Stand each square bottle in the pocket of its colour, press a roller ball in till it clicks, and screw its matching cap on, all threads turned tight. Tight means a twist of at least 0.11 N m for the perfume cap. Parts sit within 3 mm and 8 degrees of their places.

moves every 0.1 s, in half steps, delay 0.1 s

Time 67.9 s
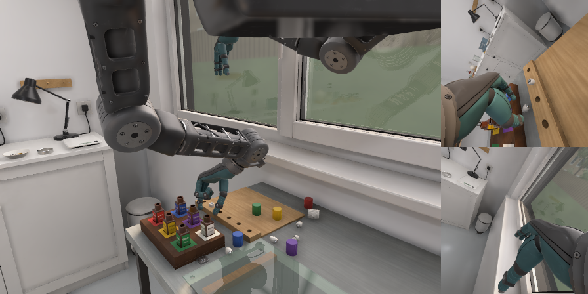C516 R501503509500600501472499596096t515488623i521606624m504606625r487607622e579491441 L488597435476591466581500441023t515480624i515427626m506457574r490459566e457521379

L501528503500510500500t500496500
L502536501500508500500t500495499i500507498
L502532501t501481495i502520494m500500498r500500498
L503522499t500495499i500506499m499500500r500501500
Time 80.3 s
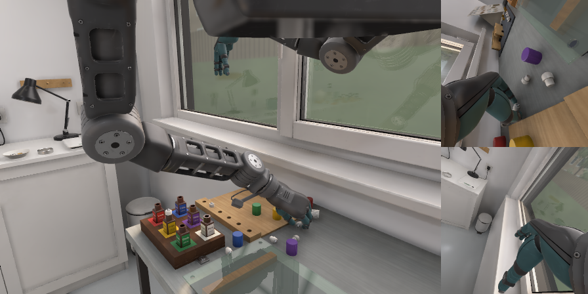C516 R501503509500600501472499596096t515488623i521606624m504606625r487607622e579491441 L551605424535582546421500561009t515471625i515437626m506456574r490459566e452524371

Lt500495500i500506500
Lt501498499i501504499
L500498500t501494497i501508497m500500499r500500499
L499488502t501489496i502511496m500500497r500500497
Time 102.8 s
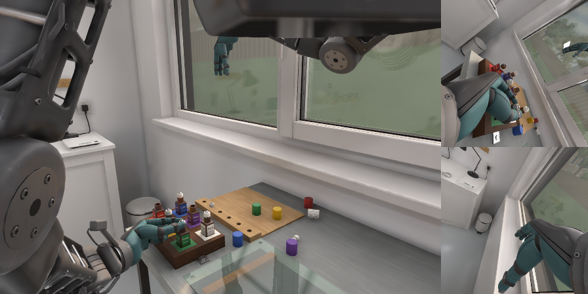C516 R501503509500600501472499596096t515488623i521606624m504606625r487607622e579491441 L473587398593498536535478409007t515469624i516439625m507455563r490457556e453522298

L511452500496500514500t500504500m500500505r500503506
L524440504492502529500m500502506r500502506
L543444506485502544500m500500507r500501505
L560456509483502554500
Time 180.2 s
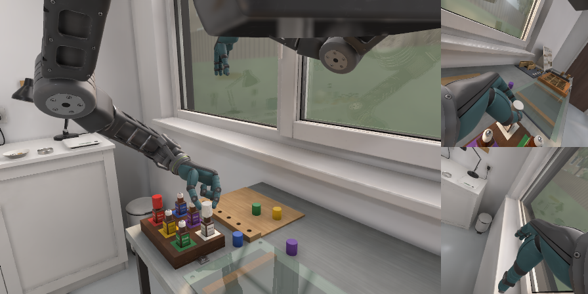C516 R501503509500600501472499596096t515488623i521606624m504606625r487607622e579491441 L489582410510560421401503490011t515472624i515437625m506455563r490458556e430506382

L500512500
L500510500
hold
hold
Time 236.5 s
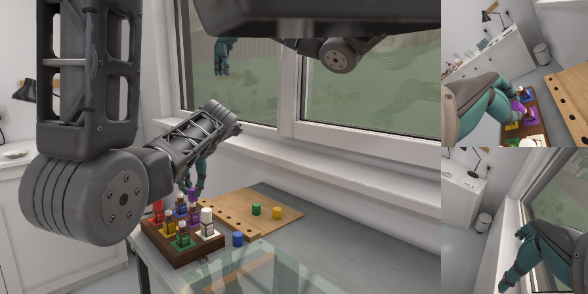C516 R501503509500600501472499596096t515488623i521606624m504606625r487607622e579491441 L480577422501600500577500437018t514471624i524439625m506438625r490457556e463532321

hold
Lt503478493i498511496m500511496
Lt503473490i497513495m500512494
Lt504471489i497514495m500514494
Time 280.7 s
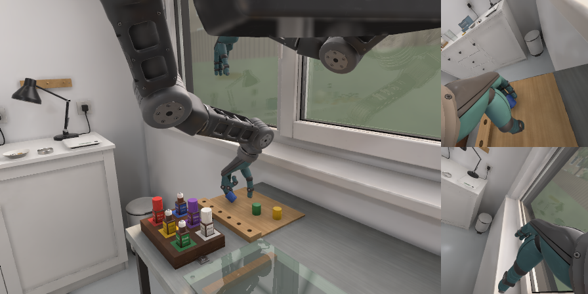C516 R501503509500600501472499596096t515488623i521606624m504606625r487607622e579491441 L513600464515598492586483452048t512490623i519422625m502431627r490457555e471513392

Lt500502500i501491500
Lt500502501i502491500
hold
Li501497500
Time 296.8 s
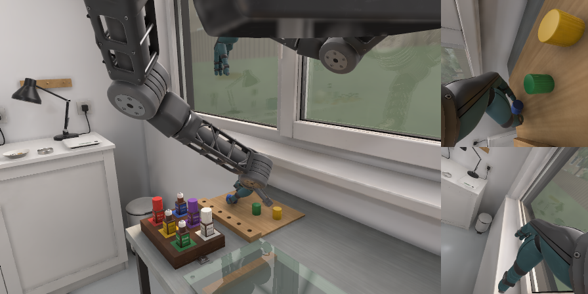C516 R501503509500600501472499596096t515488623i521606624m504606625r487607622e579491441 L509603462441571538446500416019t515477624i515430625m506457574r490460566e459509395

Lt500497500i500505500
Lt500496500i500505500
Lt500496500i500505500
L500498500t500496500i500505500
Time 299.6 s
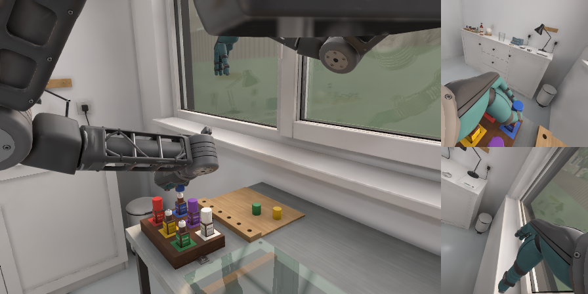C516 R501503509500600501472499596096t515488623i521606624m504606625r487607622e579491441 L469578435512571570599499484011t515472624i515437625m507455563r490458556e422517343

hold
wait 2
L498504499501500498500
L497506501e506506487
L497512501501500498500e513510481
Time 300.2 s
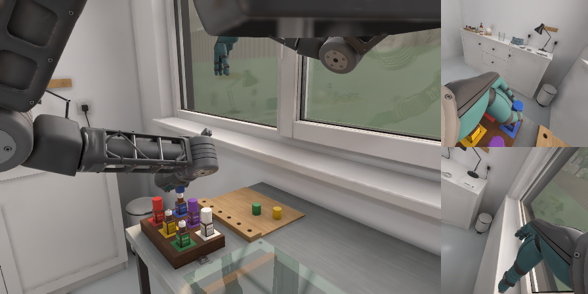C516 R501503509500600501472499596096t515488623i521606624m504606625r487607622e579491441 L469578435512571570599499483011t515472624i515437625m507455563r490458556e422517343

L500516500e515512485
L500518500e514510489
L500518500e514512489
L500514500e514510489
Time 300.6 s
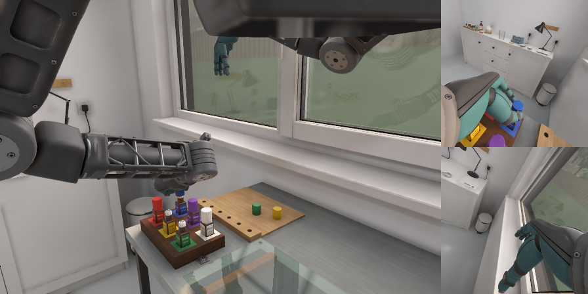C516 R501503509500600501472499596096t515488623i521606624m504606625r487607622e579491441 L468582435513570570599498484011t515472624i515437625m507455563r490458556e425520339

L501512498e514508489
L500510500
L500510500
L500506500
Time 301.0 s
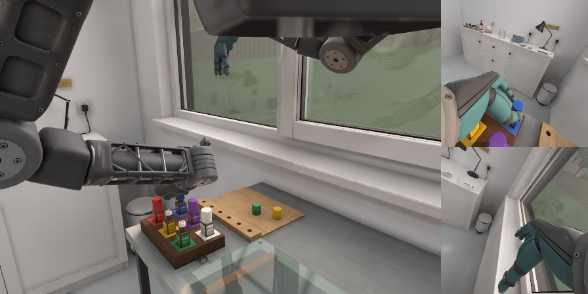C516 R501503509500600501472499596096t515488623i521606624m504606625r487607622e579491441 L468584435513570570599498484011t515472624i515437625m507455563r490458556e427521337

hold
hold
hold
hold
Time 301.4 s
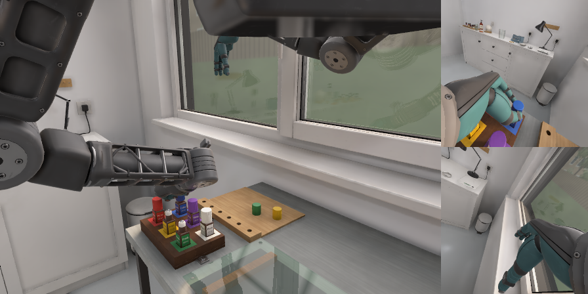C516 R501503509500600501472499596096t515488623i521606624m504606625r487607622e580491441 L468584435513570570599498483011t515472624i515437625m507455563r490458556e427521337

Lt501493498i501507498
L500502500500498500500t499500500i500501500
Lt500502500i500498500
L500500500500500500500t500504500i500496500
L500490500t500507500i500490500m500500502r500501503
L500478500t500507500m500501505r500501505
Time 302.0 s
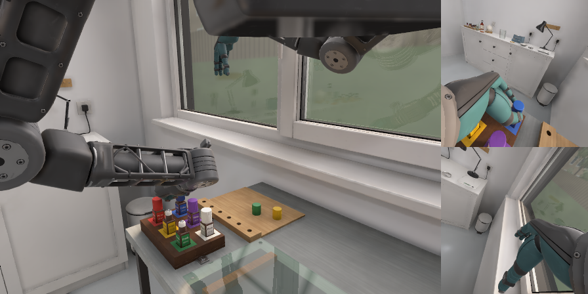C516 R501503509500600501472499596096t515488623i521606624m504606625r487607622e580491441 L468585435513570570599498484016t515475624i515434625m507455563r490458556e427521337

L500462500t500503500i500495500m500500506r500501506
L500454500m500500506r500501506
L500466500m500500505r500501505
L500484500m500501504
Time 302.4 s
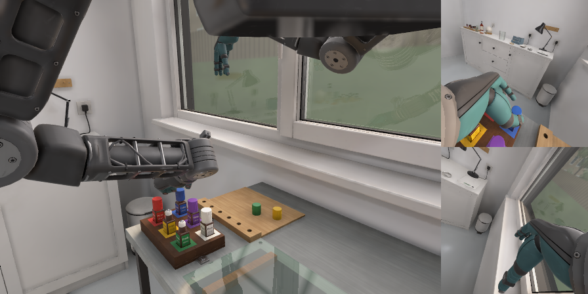C516 R501503509500600501472499596096t515488623i521606624m504606625r487607622e580491441 L468578435513570570599498484024t515480624i515427626m507456569r490459562e426520336

Lm500501503r500500502
hold
hold
Lt500501500i500498500m499500501
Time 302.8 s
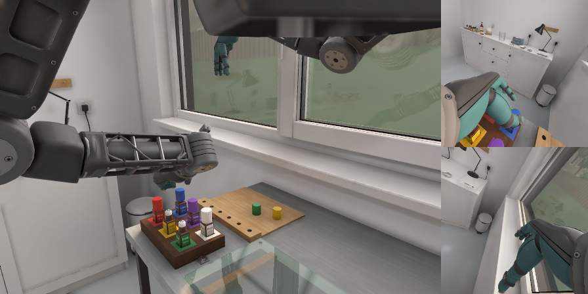C516 R501503509500600501472499596096t515488623i521606624m504606625r487607622e579491441 L468576435513570570599498484023t515480624i515427626m507457574r490460566e425519336

Lt500507502i501490502m499499512
Lt500519501i504479501m498490532
Lt500527499i504476499m498462547
Lt501525497i506478497m500441538
Li505486497m502451518
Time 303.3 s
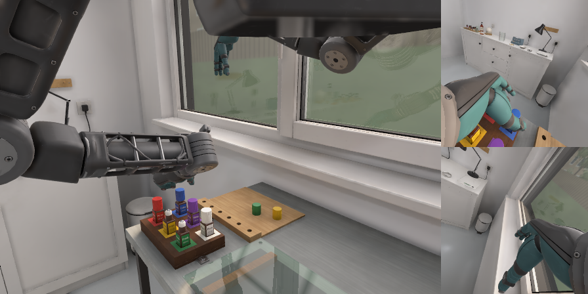C516 R501503509500600501472499596096t515488623i521606624m504606625r487607622e579491441 L468576435513570570599498484054t515496626i518408627m505447607r490460566e425519336

Lm502469503
hold
Lt500501500
Li501500500
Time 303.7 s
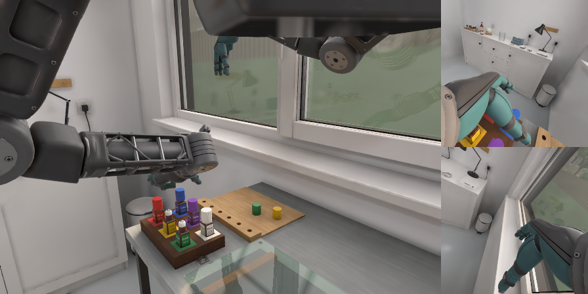C516 R501503509500600501472499596096t515488623i521606624m504606625r487607622e579491441 L468576435513570570599498484096t516512623i523394624m506395626r490460566e425519336

hold
hold
L501496503491500505500t500488502i500517502m500512500
L501494503482500512500
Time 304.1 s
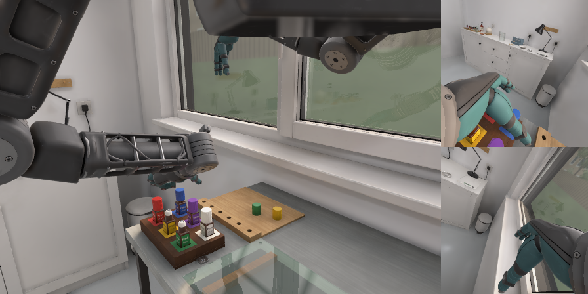C516 R501503509500600501472499596096t515488623i521606624m504606625r487607622e579491441 L468576435513570570599498484096t515512623i524394624m506393626r490460566e425519336

L504490506468498519500t500487501i500514501m500511500e514510539
L506492507455496528500t500490500i500510500m500511500
L508494512439492539500t500491500i500510500m500512500
L511498514431488544500t500490500i500510500m500512500
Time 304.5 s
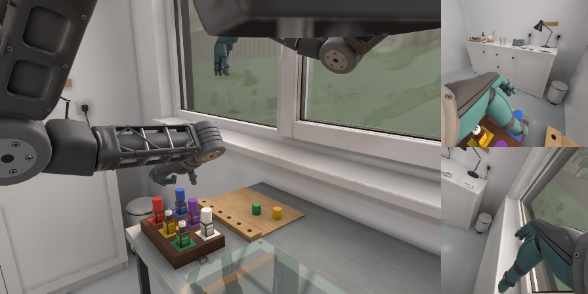C516 R500503509500600501472499596096t515488623i521606624m504606625r487607622e579491441 L468575435498587550598511485069t515496625i524414626m506410626r490460566e432523347

L512500516433486538500t500491500i500510500m500512500
L511502516443486530500t500492500i500506500m500511500e605530555
L505506513448484523500t500491499i500505499m500506499e644542506
L504518502463490495500t500501499m500501499e616536475
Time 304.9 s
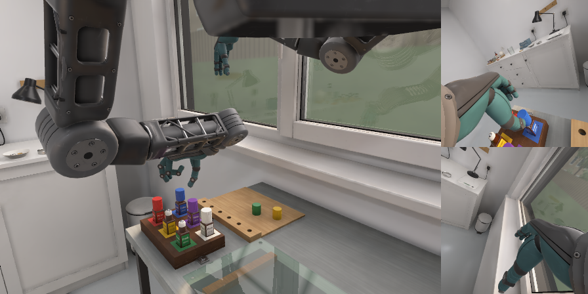C516 R500503509500600501472499596096t515488623i521606624m504606625r487607622e579491441 L469575437471595507594530485046t515485625i524425626m506425626r490460566e454529359

L497524497483498460500t500496499i500504499m500503499r500500499e543520458
L484522497504502451500t500501500i500499500m500499500r500500501
L486520498512502462500t500494500i500501500m500502500r500500499
L498524499512502477500t500499501i500499501m500500501r500500501
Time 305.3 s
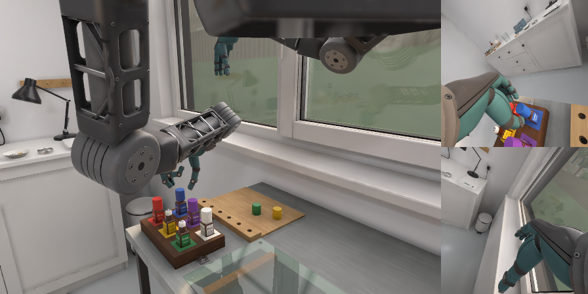C516 R500503509500600501472499596096t515488623i521606624m504606625r487607622e579491441 L469579437490599495598509484040t515483624i524428625m506427625r490460565e459532352

L502524501t500497500i500501500m500501500
L498518499t500499500i500499500
L500508500
hold
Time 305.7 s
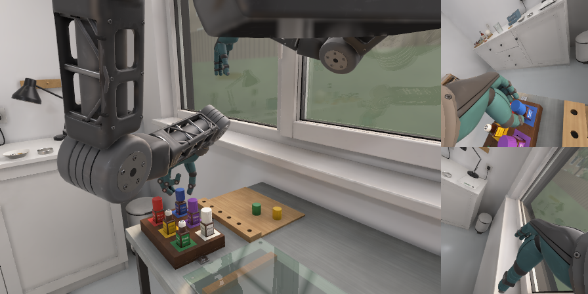C516 R501503509500600501472499596096t515488623i521606624m504606625r487607622e579491441 L469584437500600500599500484038t515480624i524428625m506427625r490460566e458533348

hold
hold
L502500501t500492500i500508500m500507500
L501500503t500495499i500502500m500502500
L501500503t501478494i499510498m500510497r500500498
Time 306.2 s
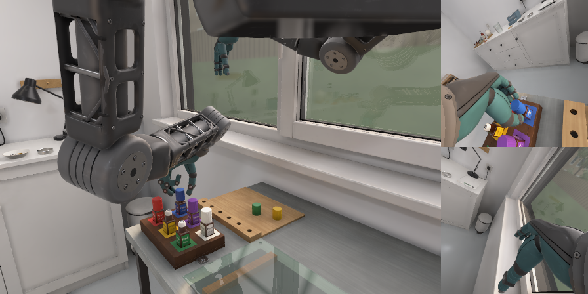C516 R501503509500600501472499596096t515488623i521606624m504606625r487607622e579491441 L469584437500600500599500484031t515476624i524430625m506430625r490460566e458533348

L499500502500498500500t499497500i500505500m500504500r500501500
L500500500i500503500r500501500
L500500500500504500500t501493498i499504499m500503499r500499500
L500502500500524500500t504470487i498512496m500511495r500499498
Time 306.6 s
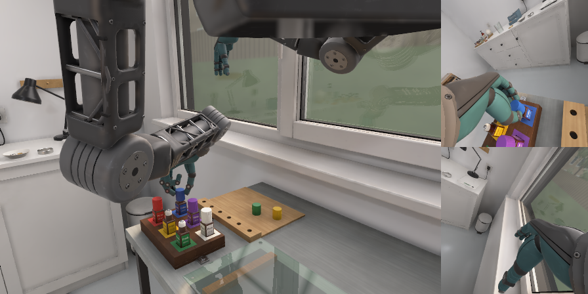C516 R501503509500600501472499596096t515488623i521606624m504606625r487607622e579491441 L469584437500600501599500484022t515471624i524435625m506434625r490460566e458533348

L500502500500550500500t506456475i497522491m499520490r500500497
L498500499500580500500t506458475i497524490m499521489r500500497e414480462
L498500499500602500500t505458475i496526489m500524488r500500497
L498500499500612500500i496527488m501524488r500500497
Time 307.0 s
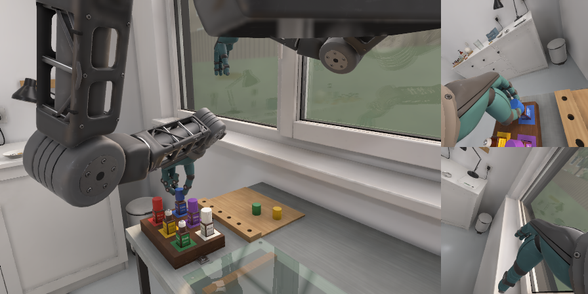C516 R501503509500600501472499596096t515488623i521606624m504606625r487607622e579491441 L469584437500600500584500445015t516465622i524435625m503436624r490460563e449531344

L500500500500616500500m503522489r500500497e379436473
L500500500500616500500t502458475i502529488m505519490
L498500499499614497500t500458475i497528488r500499497
L501502498499610497500t499460478i495524490m501519490
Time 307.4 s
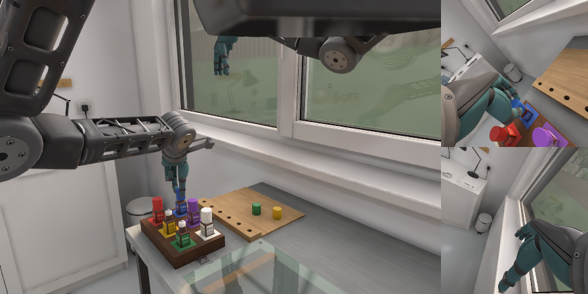C516 R500503509500600501472499596096t515488623i521606624m504606625r487607622e580491441 L469584437499600500508500400013t518466622i528439624m504437624r490459559e420515339

L500502500499604497500t500466483i493516494m501517492r500499498
L500500500499590497500t501473488i494511495m500516493r500499498e437422558
L497500501499576497500t504481493i496509497m499514495
L497502501499568497500t505483495i497507498m500513495r500499499
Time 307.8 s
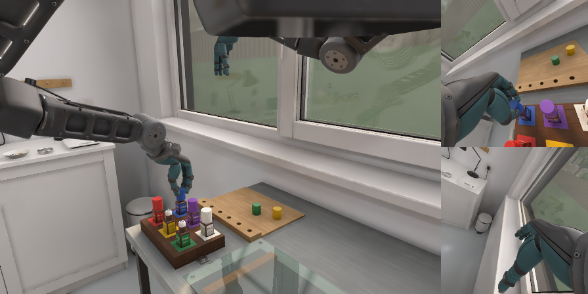C516 R500503509500600501472499596096t515488623i521606624m504606625r487607622e580491441 L469584436500600500446500416015t511466622i525439624m505433625r490458556e407500349

L497502501499566497500t505482494m501515493r500499499
L497500503500566500500t505477491i497511496m501517492
L498500504500568500500t504473489i497513495m500518492
L500500504500570500500t504467484i496517493m500520491
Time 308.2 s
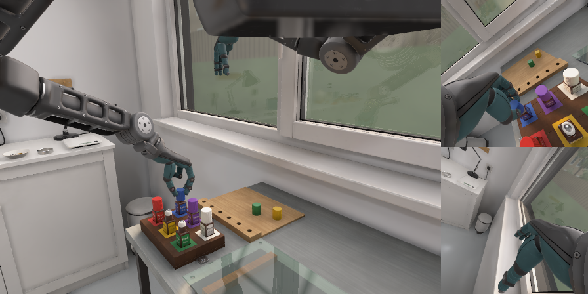C516 R500503509500600501472499596096t515488623i521606624m504606625r487607622e579491441 L469584436500600501417500444016t515467623i525438625m506434625r490457555e405494357

L500500504498582499500t505463481i496519492m500522489
L501500503498598499500e536512568
L503500503498610499500t504464482i496518493m499521490
L503500503500614500500t504465482i496514494m495518491
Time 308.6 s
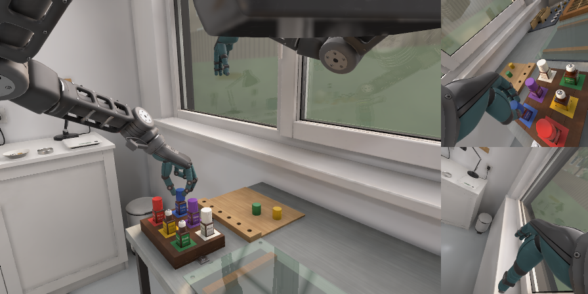C516 R500503509500600501472499596096t515488623i521606624m504606625r487607622e579491441 L468584437500600500400500502016t514468624i524440624m511435624r490457555e409495367

L505500504500616500500t504469486i497511496m495516493e565502592
L504502502498618499500t504474489i498508497m497514494
L503500503497618501500t503476490m500516493
L504502502499616502500m500515493e564490572
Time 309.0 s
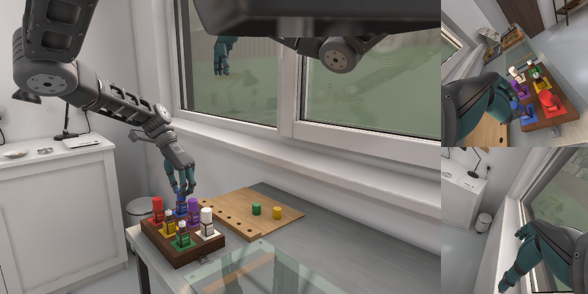C516 R500503509500600501472499596096t515488623i521606624m504606625r487607622e579491441 L468584437501600501441500581016t517467623i523438624m505435625r490457555e425496387

L504502502499598502500t501474489i498512496m500516493
L502500501499574502500t500470487i498514495m500518492
L503500499499544502500t500468485i498515494m499519491
Lt500469485m499519491
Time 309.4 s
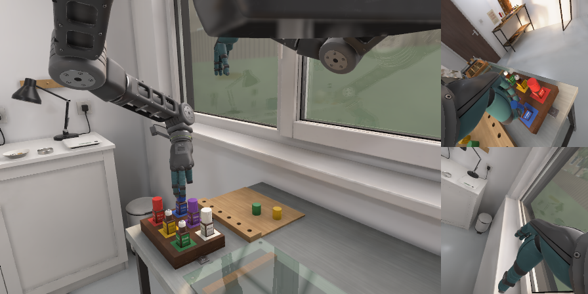C516 R500503509500600501472499596096t515488623i521606624m504606625r487607622e579491441 L469584437501600501489500599016t517467623i523438624m507435624r490457555e431494394

Lt500470486
Lt499477491i498509497m501515494
Lt499481493i498507498m500513495
Lt499491497i499503499m500506498
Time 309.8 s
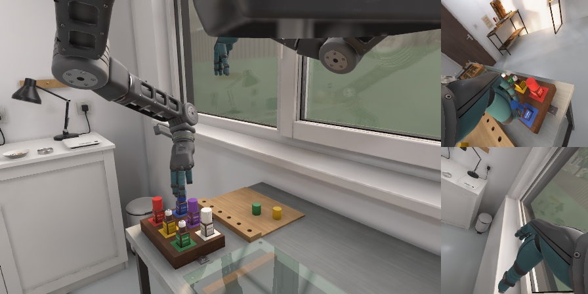C516 R500503509500600501472499596096t515488623i521606624m504606625r487607622e579491441 L469584437500600500493500600016t517467623i523438624m506435625r490457555e432494395

Lt501500500i501500500m499500500
L500502500500478500500t500502500i501498500m500498500
L500502500500448500500t500504500i500496500m500496500
L496502498500414500500t499507500i500493500m500494500r500501503e461508463
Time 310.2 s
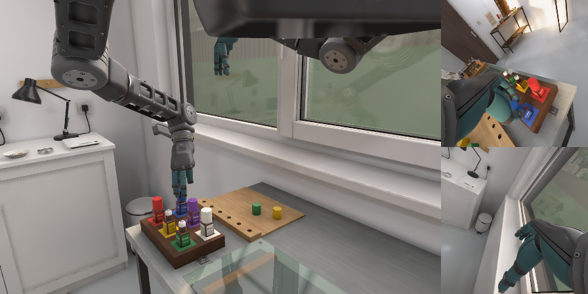C516 R501503509500600501472499596096t515488623i521606624m504606625r487607622e579491441 L469584437500600501483499599020t517470624i524437624m505433625r490457555e432494395

L498500499500392500500t499508501i500492501m501494500r500503506
L498498499501380498500t499505501i500496501m501499500r500502508
L499500497501376498500r500502506e429504414
L497500497500376500500r500500505
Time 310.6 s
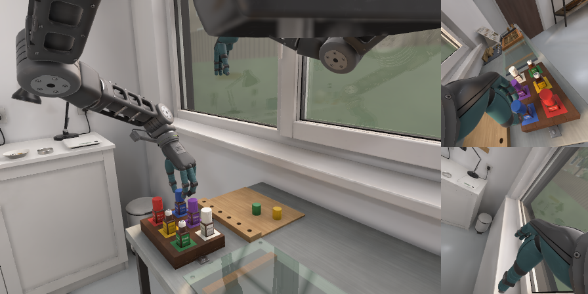C516 R501503509500600501472499596096t515488623i521606624m504606625r487607622e579491441 L469585437500600500414499550033t516477624i524429625m506429625r490460563e418496380

L498500499500376500500
L501500498501388498500
L501498498503406497500e458484436
L500498500503418499500
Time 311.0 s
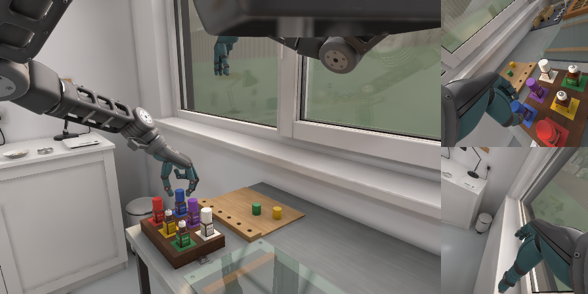C516 R501503509500600500472499596096t515488623i521606624m504606625r487607622e580491441 L469585437500600499402500481033t515477625i524430625m506429625r490460566e410495367

L500500500500426500500e480492456
L503500497500430500500e494514449
L503500497501434498500
L503500499501434498500
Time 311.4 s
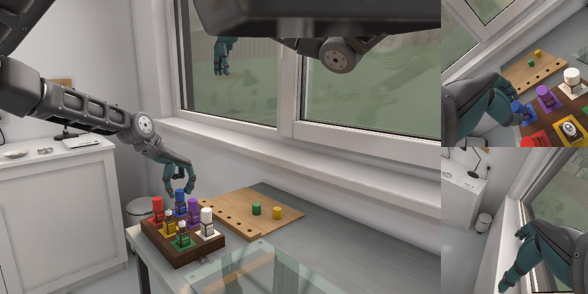C516 R501503509500600501472499596096t515488623i521606624m504606625r487607622e579491441 L469584436500600500428500431033t515477625i524430625m506429625r490460566e405496355

L501500503500430500500e522546446
L502500501500426500500
L503502499502422501500
L500502500501408503500
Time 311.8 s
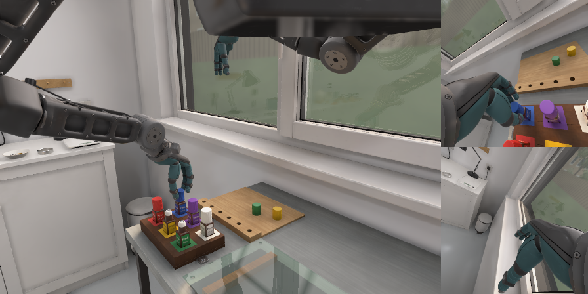C516 R501503509500600500472499596096t515488623i521606624m504606625r487607622e580491441 L470584436501600500471500404033t515477625i524430625m506429625r490460566e411506344

L499502502499390502500
L499500502499378502500e605588480
L499500502501374503500
L499500502501374503500e627572523
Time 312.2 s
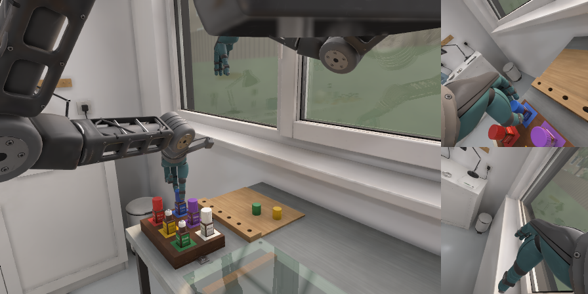C516 R501503509500600500472500596096t515488623i521606624m504606625r487607622e579491441 L469584437501600500549500413033t515477625i524430625m506429625r490460566e431523339

L502502501499376502500
L504500500499390502500
L504500500497410501500
L503500499497442501500
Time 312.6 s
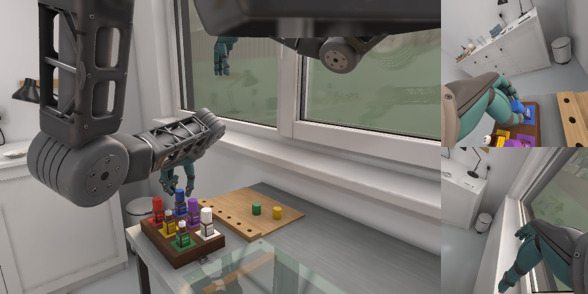C516 R501503509500600501472499596096t515488623i521606624m504606625r487607622e579491441 L469584437501600501594500466033t515477625i524430625m506429625r490460566e450531344

L502500501497474501500
hold
hold
hold
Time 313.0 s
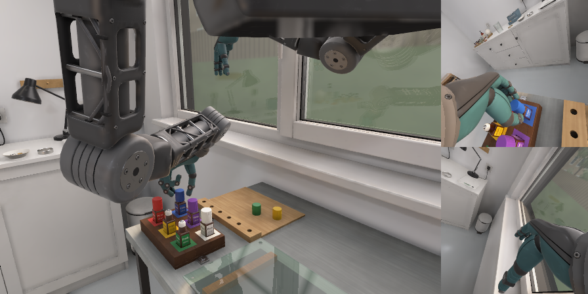C516 R501503509500600501472499596096t515488623i521606624m504606625r487607622e579491441 L469584437500600500599500484033t515477625i524430625m506429625r490460566e459532348

Lt500498500i500501500
L500500500t500495500i500505500m500504500
L498500499
Lt499495500i500505500m500504500
L498500499500502500500t499495500i500504500m500504500e488498501
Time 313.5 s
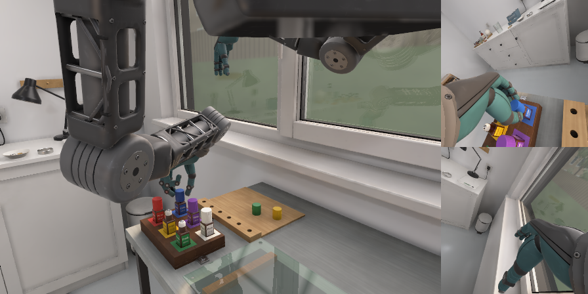C516 R501503509500600501472499596096t515488623i521606624m504606625r487607622e579491441 L469584437500600500599500484025t516473625i524434625m506433625r490460566e459532348

L500500500500522500500m500504500
L499500502500550500500t501491498i499505499m500504499
L497502501500580500500t503471488i498514495m500512494r500500498
L498502499500602500500t506457477i497522491m499519490r500500497e393466455
